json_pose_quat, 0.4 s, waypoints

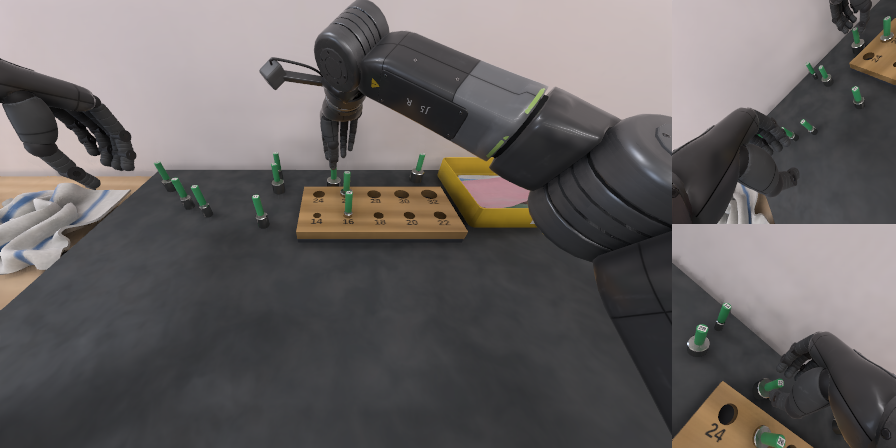R 721 11 79, 0 0 -100, 99 12 0, 24, tips 15 27 124, 21 66 125, 4 66 125, -13 67 122, -28 69 109. L 543 311 152, 0 0 -100, -98 20 0, 31, tips 15 -24 124, 21 -70 125, 4 -70 126, -13 -70 122, -28 -73 109. Base. Head 0 22. Camera 274 2 305, 73 0 -68, 0 -100 0
{"right": {"position": [0.721, 0.011, 0.079], "rotation": [0.002, 0.662, 0.750, 0.001], "gripper": 0.024, "thumb": [0.015, 0.027, 0.124], "index": [0.021, 0.066, 0.125], "middle": [0.004, 0.066, 0.125], "ring": [-0.013, 0.067, 0.122], "little": [-0.028, 0.069, 0.109]}, "left": {"position": [0.543, 0.311, 0.152], "rotation": [0.001, 0.634, -0.773, 0.000], "gripper": 0.031, "thumb": [0.015, -0.024, 0.124], "index": [0.021, -0.070, 0.125], "middle": [0.004, -0.070, 0.126], "ring": [-0.013, -0.070, 0.122], "little": [-0.028, -0.073, 0.109]}, "base": [0.000, 0.000, 0.000], "head": [0.001, 0.380]}

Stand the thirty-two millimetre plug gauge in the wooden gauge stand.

{"right": {"position": [0.721, 0.011, 0.066], "little": [-0.028, 0.068, 0.109]}, "left": {"index": [0.021, -0.069, 0.125], "ring": [-0.013, -0.071, 0.122]}, "head": [0.000, 0.382]}
